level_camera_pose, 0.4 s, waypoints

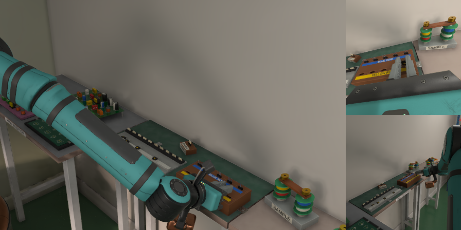R 146 693 914, 68 34 65, 69 1 -72, 14. Base. Camera 764, 0 46 89, 100 -1 0
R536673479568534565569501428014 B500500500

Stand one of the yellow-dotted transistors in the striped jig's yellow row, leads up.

R538674477570526567569500428009
